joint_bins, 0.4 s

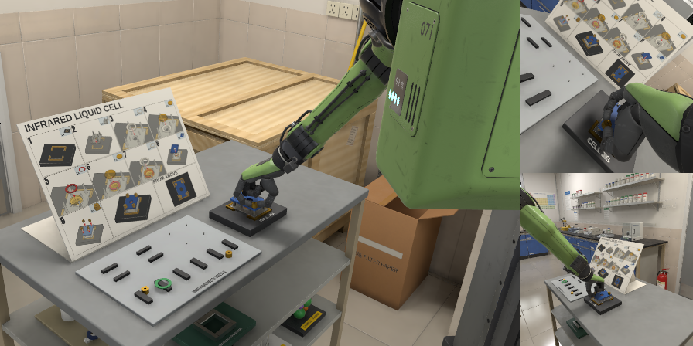R joints -47 62 63 7 85, 181 -647 46, 0 0 -100, 87 -50 0, 1, tips 14 35 106, 23 58 108, 7 44 69, -10 42 62. Torso joints 903. Base. Camera 321 457 658, -12 -90 -42, -99 10 7

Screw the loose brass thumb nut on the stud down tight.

128 128 128 128 128 0 129 123 130 126 133 131 128 128 128 128 128 128 128 128 128 128
